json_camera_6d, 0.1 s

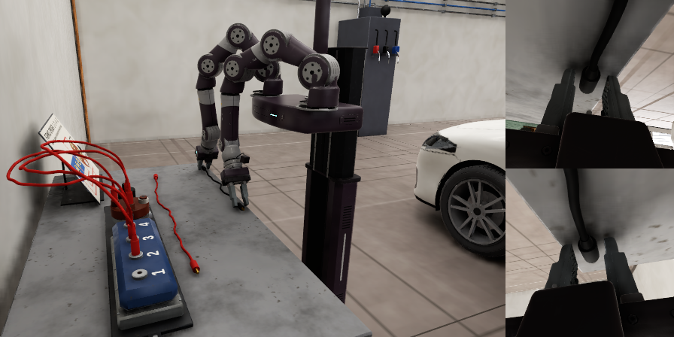R -229 -12 1712, -24 62 75, -92 9 -38, 31. L -43 120 1283, 19 94 -27, 93 -9 37, 31. Base. Camera 510, 2 -96 -29
{"right": {"position": [-0.229, -0.012, 1.712], "rotation": [0.301, 0.780, -0.549, -0.922, 0.092, -0.375], "gripper": 0.031}, "left": {"position": [-0.043, 0.120, 1.283], "rotation": [-0.323, 0.320, 0.891, 0.926, -0.087, 0.367], "gripper": 0.031}, "base": [0.000, 0.000, 0.000]}

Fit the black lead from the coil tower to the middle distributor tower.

{"right": {"position": [-0.230, -0.010, 1.712], "rotation": [0.301, 0.779, -0.550, -0.922, 0.090, -0.376], "gripper": 0.031}, "left": {"position": [-0.044, 0.122, 1.284], "rotation": [-0.323, 0.317, 0.892, 0.927, -0.085, 0.366], "gripper": 0.031}, "base": [0.000, 0.000, 0.000]}
